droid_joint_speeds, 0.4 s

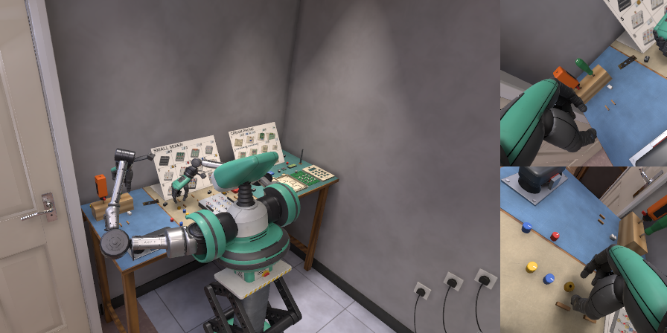R joints 98 23 -84 70 113 -66 -47, 582 17 54, 1 1 -100, 2 100 1, 18, tips 15 24 124, 15 71 126, 7 43 74, -10 40 66, -21 39 60. L joints 107 74 -53 107 90 -97 22, 473 329 290, 0 0 -100, -99 17 0, 18, tips 15 -24 125, 15 -70 125, 7 -43 74, -10 -40 66, -21 -39 60. Torso joints 189. Base. Camera -785 763 1065, 66 -60 -45, -63 -77 8

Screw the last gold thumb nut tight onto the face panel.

[-0.04, -0.01, 0.01, -0.02, -0.02, 0.01, -0.02, 0.81, 0.000, 0.000, 0.000, 0.000, 0.000, 0.000, 0.000, 0.000, 0.000, 0.000, 0.000, 0.000, 0.000, 0.000, 0.000, -0.02, 0.02, -0.01, 0.01, 0.00, 0.03, 0.01, 0.82, 0.000, 0.000, 0.000, 0.000, 0.000, 0.000, 0.000, 0.000, 0.000, 0.000, 0.000, 0.000, 0.000, 0.000, 0.000, 0.005, 0.000, 0.000, 0.000]
